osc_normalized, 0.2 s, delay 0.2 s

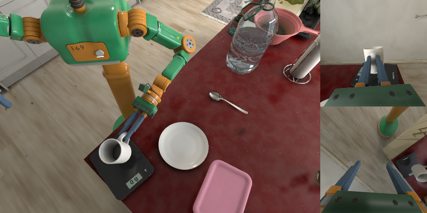R 347 -252 299, 0 0 -100, 0 100 0, 80. L 412 116 162, 78 -61 -16, -62 -79 -2, 14. Camera 662 242 755, -51 0 -86, 6 100 -4

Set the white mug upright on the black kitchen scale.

[0.003, 0.002, 0.000, 0.000, 0.000, 0.000, -1.00, -0.006, -0.029, -0.106, -0.092, -0.110, 0.015, 1.00]
